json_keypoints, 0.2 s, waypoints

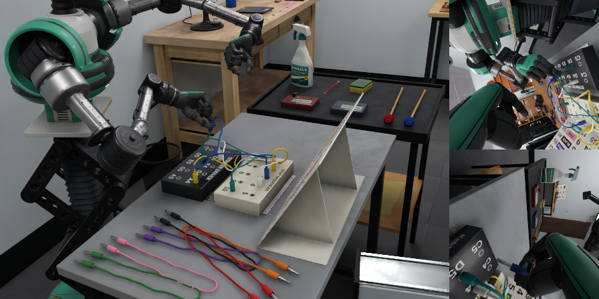R 399 13 939, 66 -38 -65, 46 89 -5, 2, tips 16 35 124, 16 59 125, 6 45 63, -10 43 56, -22 42 50. L 509 107 1075, 26 -86 -43, 95 30 -1, 8, tips 15 -30 124, 15 -63 125, 6 -43 74, -10 -40 66, -22 -39 59. Base. Camera 519 -1345 1550, -5 89 -46, 100 2 -7
{"right": {"points": [319.5, 58.5, 1016.1, 394.2, 3.4, 939.2, 404.0, 22.5, 938.1], "thumb": [15.6, 35.4, 124.2], "index": [15.7, 58.8, 124.9], "middle": [6.4, 45.0, 63.0], "ring": [-10.0, 43.1, 55.6], "little": [-21.9, 42.2, 50.4]}, "left": {"points": [477.5, 210.5, 1126.5, 522.7, 111.1, 1074.6, 495.6, 102.7, 1074.9], "thumb": [15.3, -29.9, 124.1], "index": [15.2, -63.3, 125.4], "middle": [6.3, -43.3, 74.1], "ring": [-9.9, -40.4, 65.8], "little": [-21.5, -38.8, 59.4]}, "base": [0.0, 0.0, 0.000]}

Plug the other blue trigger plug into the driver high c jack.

{"right": {"points": [318.3, 58.3, 1010.3, 394.9, 4.0, 935.0, 404.1, 22.1, 934.1], "thumb": [16.9, 48.7, 120.0], "index": [17.8, 46.1, 120.4], "middle": [6.4, 45.1, 63.1], "ring": [-10.1, 43.4, 55.5], "little": [-21.5, 42.2, 50.4]}, "left": {"points": [477.4, 210.1, 1126.4, 522.7, 110.8, 1074.5, 495.4, 102.3, 1074.9], "thumb": [15.1, -29.4, 124.5], "index": [15.2, -63.1, 125.9], "middle": [6.2, -43.4, 74.0], "ring": [-9.9, -40.3, 65.2], "little": [-21.0, -39.5, 58.8]}, "base": [0.1, 0.0, 0.000]}
